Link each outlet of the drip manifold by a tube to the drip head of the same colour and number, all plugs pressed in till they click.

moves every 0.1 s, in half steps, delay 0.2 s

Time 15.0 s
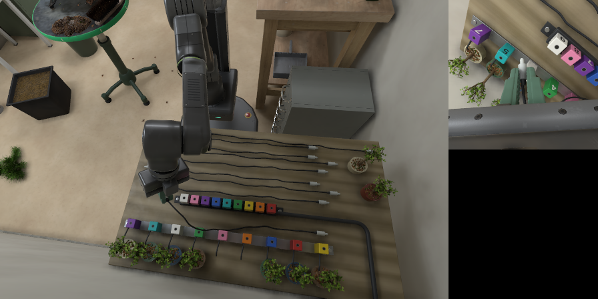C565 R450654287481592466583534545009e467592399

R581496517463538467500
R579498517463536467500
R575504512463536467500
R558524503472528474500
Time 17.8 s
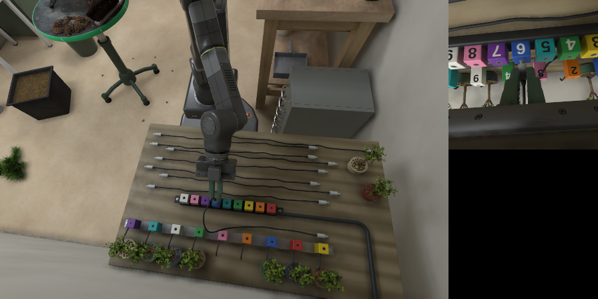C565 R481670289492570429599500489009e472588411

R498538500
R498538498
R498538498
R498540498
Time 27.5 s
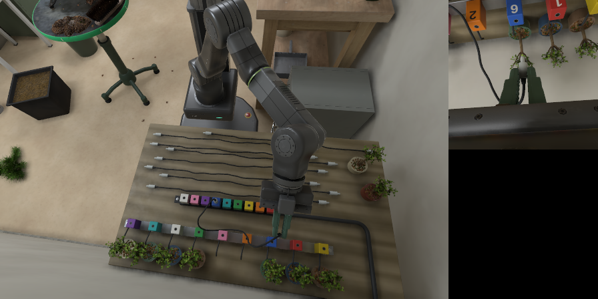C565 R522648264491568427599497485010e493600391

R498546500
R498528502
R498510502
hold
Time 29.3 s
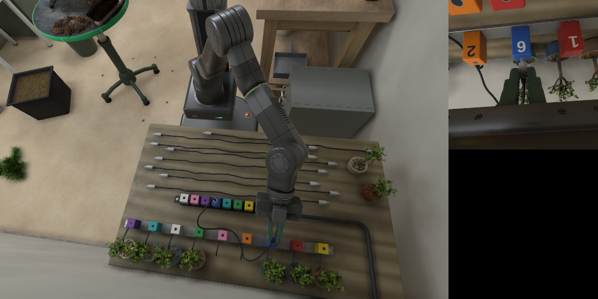C565 R521667261491565425599500488010e494603386

R498538498
R498544498
R496546498
R496540498
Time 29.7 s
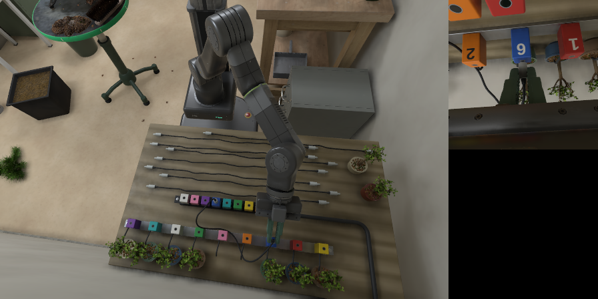C565 R521668261491564423599500488011e494603386

hold
R496538498
R496526498
R498512500
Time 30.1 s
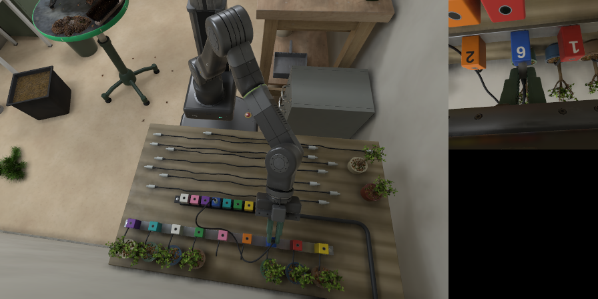C565 R521669261491563423599499488010e494604386

R498500500
R498492502
R498490502
hold
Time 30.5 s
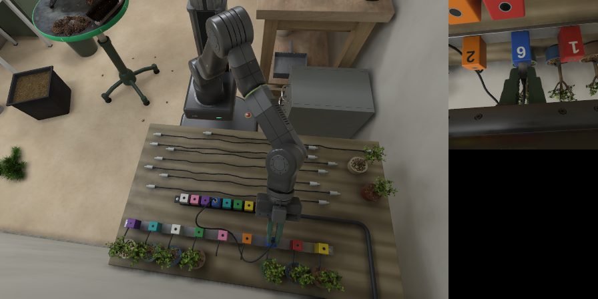C565 R521669261491566425599500488010e494604386

hold
R498492502498500500510
R498494502498500500509
R498498502
R498500502
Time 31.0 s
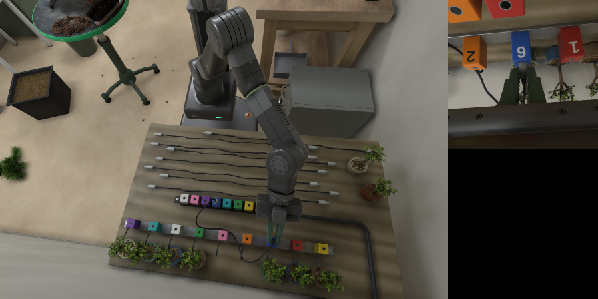C565 R521669261491566426599500488010e494604386

R498500502
R500496504
R500480520
R502462542
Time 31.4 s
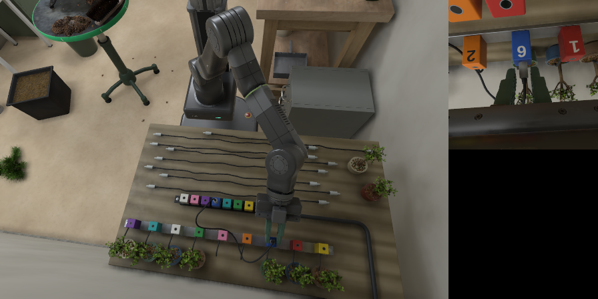C565 R521668261491566425599500488019e494604386

R504442567
R505430583500498500500
R498422590504496504500
R484428589511490509500
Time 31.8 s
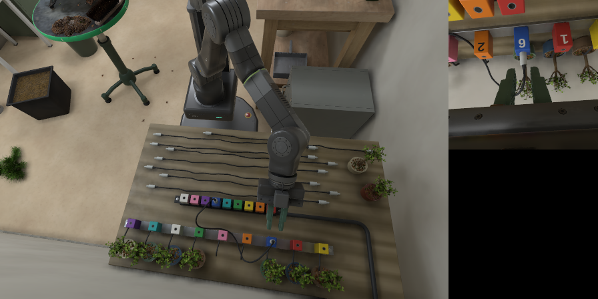C565 R522661269491566425599500488019e492598393

R460450573524480520500
R437472555536472529500
R425494534541466532500
R422504521543464532500
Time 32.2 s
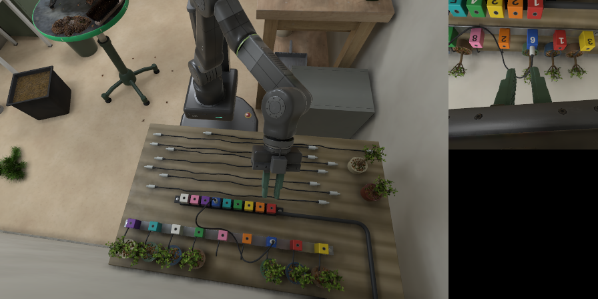C565 R517646288491573433599512500019e484590409

R421510513543466534500
R421512511541466534500
R421512513541466534500
R421512513541466534500
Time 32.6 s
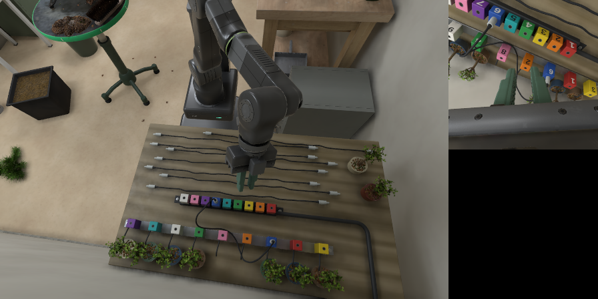C565 R500647293486588455590530531019e481590407

R421512513541466534500
R421512513539466531500
R421510513539466531500
R423510513539468533500
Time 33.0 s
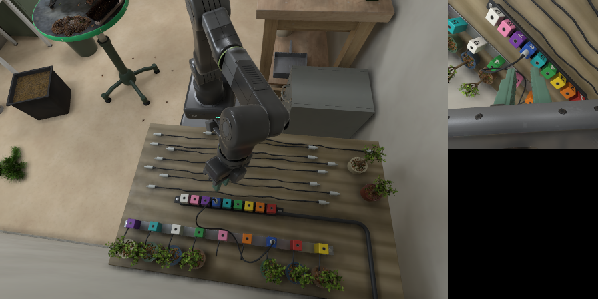C565 R483650296472594479569535563019e480593399

R423510513539466533500
R423510513541466534500
R422510515541466534500
R423512513539466533500
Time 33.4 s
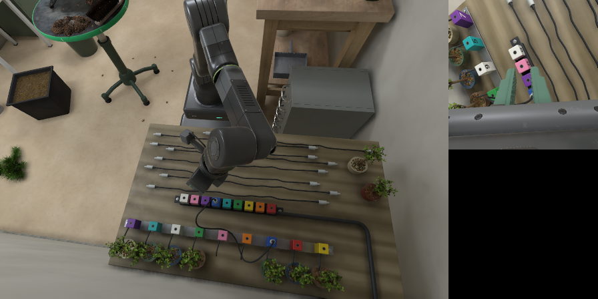C565 R467652298454588497542525587019e479597391

R423518513535468531500
R427526512530474527500
R445530509519484516500
R469530505
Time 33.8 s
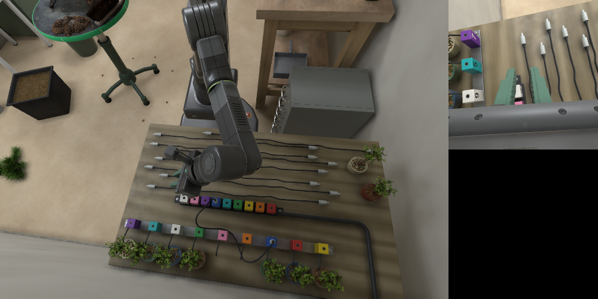C565 R452655301436576506518507598019e478599387

R486518505
hold
R500498502
hold
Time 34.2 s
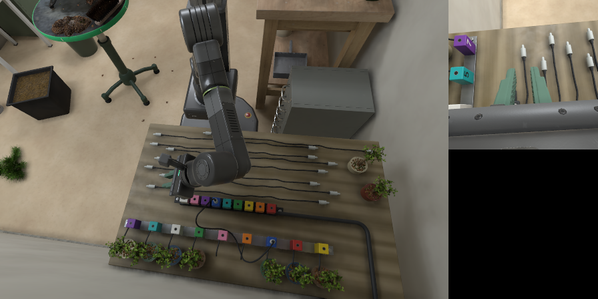C565 R444661302430571508511500599019e476599386

hold
hold
hold
R502500502
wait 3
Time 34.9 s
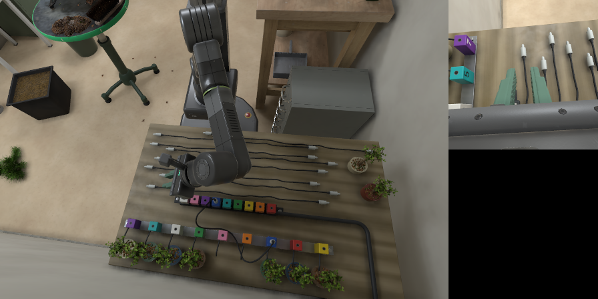C565 R444661302430571508511500599019e476599386

R478514504
R455534506500498500500
R433552508
R423564510
R433566508
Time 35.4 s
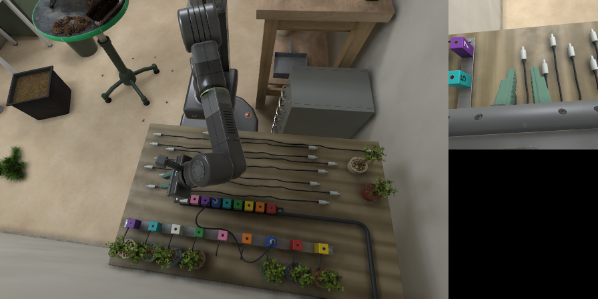C565 R440665302430571508511500599019e474599386

R455560506
R478546504
R492530503
R500514502
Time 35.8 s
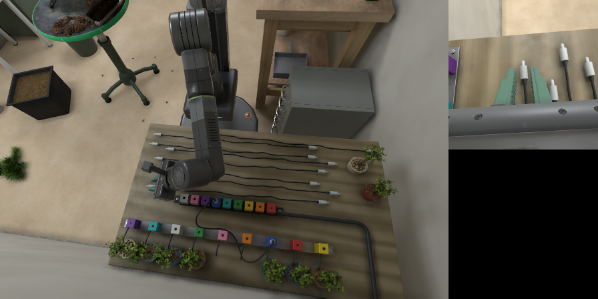C565 R426679304430571507511500599019e469600383

hold
hold
R500500502500500500480
hold
hold
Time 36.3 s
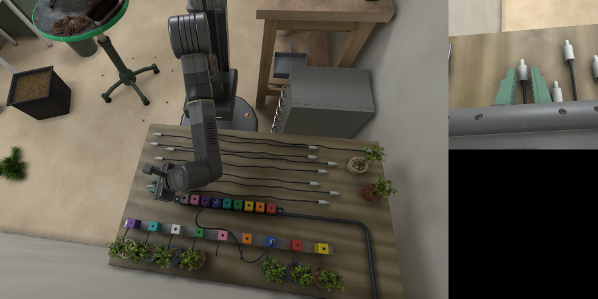C565 R425683304430571507510500599020e469601381

hold
hold
hold
R500486502
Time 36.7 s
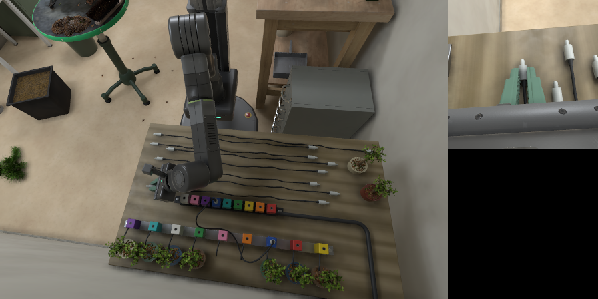C565 R425683304430571507510500599009e469601381

R500464502496502498500
R500438502487510491500
R500422502476522480500
R500422500466532473500
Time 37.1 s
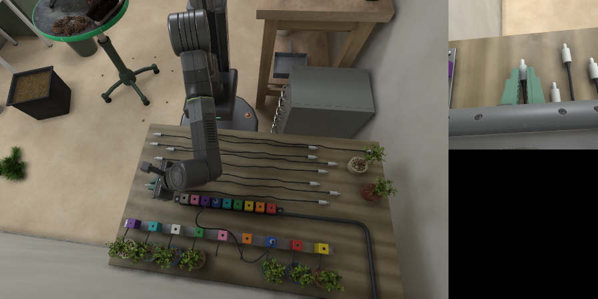C565 R425680304430571507511501599008e469600383

R502428500463536469500
R510438499463536469500
R520450498463534469500
R531464495461534469500
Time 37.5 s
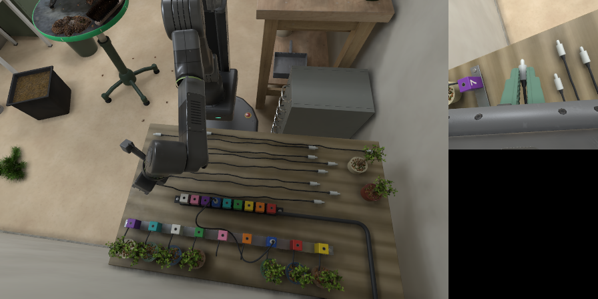C565 R426662304448586501537521590008e466595391

R539472495461536469500
R545480494463536469500
R549488490463534469500
R553492490461534469500
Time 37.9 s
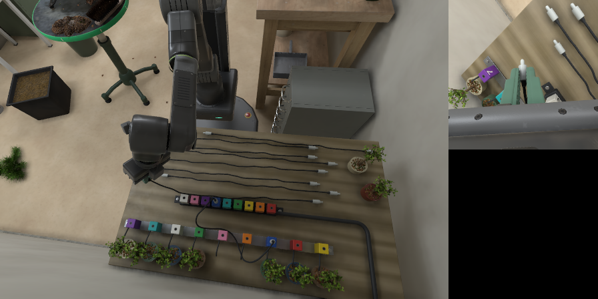C565 R433655302467593486565533568008e464591400

R557494491461536467500
R557494491461536467500
R555496489461534469500
R555496491461534469500
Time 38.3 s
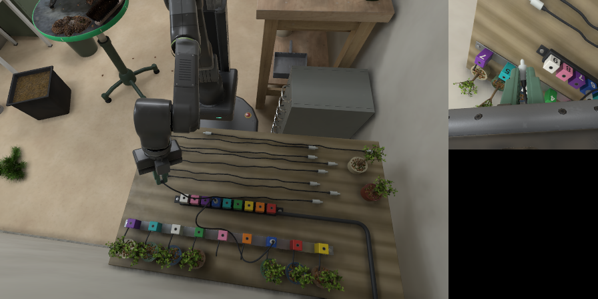C565 R445654299483592465588530538008e465588410

R557496491461534469500
R553500488463534469500
R552508484464534471500
R540526481472526478500
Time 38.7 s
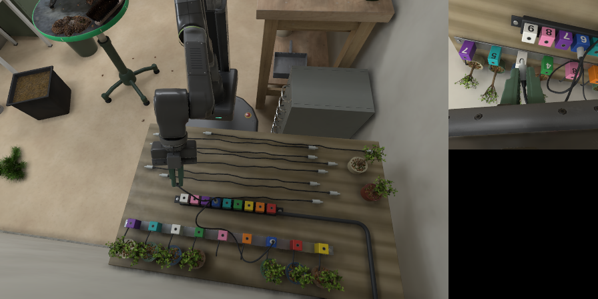C565 R457653297491581442599515506008e465585420

R522552480483514487500
R506560482493504493500
R501548490
R498528500
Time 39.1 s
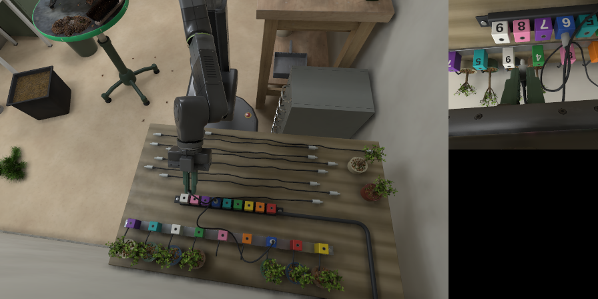C565 R464659293491571431599501489008e467585420

hold
hold
hold
R500510500
